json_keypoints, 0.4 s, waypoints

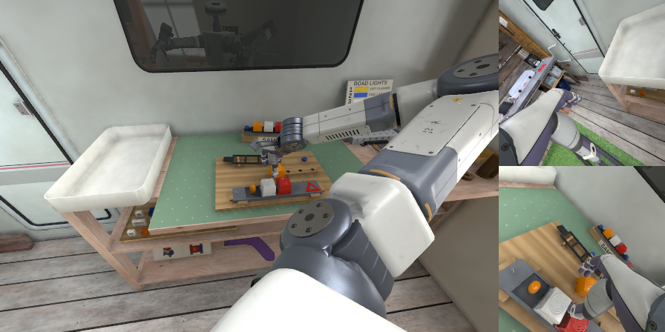R 311 -578 105, -1 -1 -100, 74 -67 0, 63, tips 15 7 124, 24 86 125, 7 86 125, -10 41 65, -21 39 59. L 625 2 258, 0 0 -100, -100 0 0, 96, tips 15 12 123, 21 -106 124, 4 -106 125, -13 -107 122, -28 -104 102. Base. Head -59 39. Camera 94 -73 552, 40 -67 -63, -86 -52 0
{"right": {"points": [312.4, -577.3, 224.6, 280.6, -549.8, 104.7, 342.1, -606.1, 104.5], "thumb": [15.0, 7.4, 124.5], "index": [24.1, 85.6, 125.3], "middle": [6.6, 86.0, 125.3], "ring": [-9.9, 41.3, 64.6], "little": [-21.1, 38.7, 59.0]}, "left": {"points": [624.8, 2.5, 378.0, 566.8, 2.5, 258.0, 682.8, 2.5, 258.0], "thumb": [15.1, 12.0, 123.1], "index": [21.1, -105.7, 124.2], "middle": [4.0, -106.2, 125.3], "ring": [-12.5, -106.9, 121.6], "little": [-28.1, -104.4, 102.2]}, "base": [0.0, 0.0, 0.000], "head": [-1.026, 0.675]}

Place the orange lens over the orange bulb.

{"right": {"points": [328.2, -620.8, 214.6, 293.3, -598.5, 94.4, 363.5, -644.4, 94.7], "thumb": [15.0, 7.6, 124.5], "index": [24.1, 85.8, 125.3], "middle": [6.6, 86.9, 125.4], "ring": [-9.9, 40.6, 65.3], "little": [-20.8, 38.8, 58.1]}, "left": {"points": [625.0, 2.3, 377.9, 567.0, 2.2, 257.9, 683.0, 2.3, 257.9]}, "base": [0.0, 0.1, 0.000]}
